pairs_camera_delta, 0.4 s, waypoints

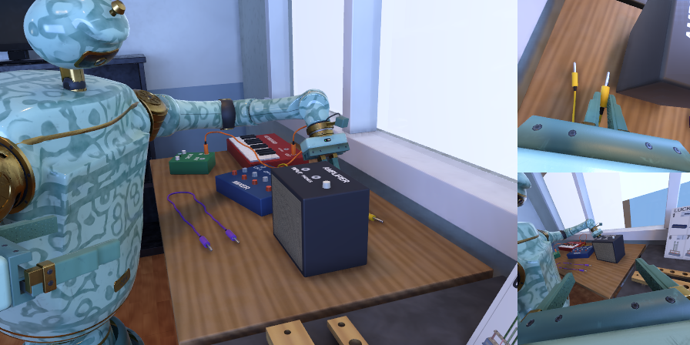R -204 72 471, 58 -16 80, 81 15 -56, 110. L 188 27 1062, 22 96 -17, -94 16 -31, 13. Base. Camera 471, -5 -95 -32

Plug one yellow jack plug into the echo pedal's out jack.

R: position x=+0 y=+0 z=+0 | L: position x=-106 y=-72 z=+94 rotation rx=+15.5 ry=-2.6 rz=+5.8 grip=-13 | base forward=+0 left=+0 turn_left=+0.0
